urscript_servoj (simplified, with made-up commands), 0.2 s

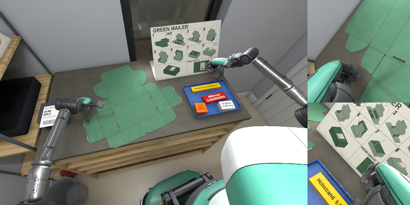R joints 60 67 -42 95 74 -65 14, 580 -351 90, -2 9 -100, 99 15 -1, 20, tips 17 23 106, 17 71 107, 6 44 75, -10 40 66, -21 39 60. L joints 87 60 -78 85 71 -63 10, 611 346 50, -10 17 -98, -96 24 14, 58, tips 15 -10 124, 21 -83 126, 4 -84 125, -12 -85 122, -27 -87 110. Torso joints 221. Base. Camera 174 176 679, 51 -21 -84, -38 -93 1
right: servoj([1.0505, 1.1711, -0.7393, 1.6516, 1.2860, -1.1396, 0.2425])
right: rq_move(203)
right: set_thumb([0.017, 0.023, 0.106])
right: set_index([0.017, 0.071, 0.107])
right: set_middle([0.006, 0.044, 0.075])
right: set_ring([-0.010, 0.040, 0.066])
right: set_little([-0.021, 0.039, 0.060])
left: servoj([1.5098, 1.0489, -1.3628, 1.4800, 1.2448, -1.1040, 0.1717])
left: rq_move(100)
left: set_thumb([0.015, -0.010, 0.124])
left: set_index([0.021, -0.083, 0.126])
left: set_middle([0.004, -0.084, 0.125])
left: set_ring([-0.012, -0.085, 0.122])
left: set_little([-0.027, -0.087, 0.110])
set_torso([0.221])
set_base([0.000, 0.000, 0.0000])

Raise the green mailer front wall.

right: servoj([1.1129, 0.9880, -0.7939, 1.5663, 1.1690, -1.1801, 0.2660])
right: rq_move(201)
right: set_ring([-0.010, 0.040, 0.067])
right: set_little([-0.022, 0.039, 0.059])
left: servoj([1.5096, 1.0495, -1.3627, 1.4800, 1.2459, -1.1036, 0.1710])
left: rq_move(99)
left: set_index([0.021, -0.084, 0.126])
left: set_little([-0.027, -0.086, 0.110])
set_base([0.000, 0.000, 0.0001])
